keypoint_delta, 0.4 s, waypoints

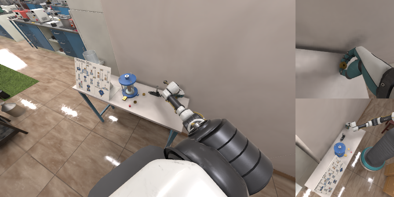R 261 695 591, 0 100 0, 81 0 58, 21, tips 15 27 124, 23 63 125, 6 63 125, -10 40 59, -21 40 53. Base. Head -35 50. Camera 714, 0 77 64, 100 0 0

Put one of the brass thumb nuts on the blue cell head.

R462430494513500505484500494t501509498i499496499m500495498r500501498l500501499
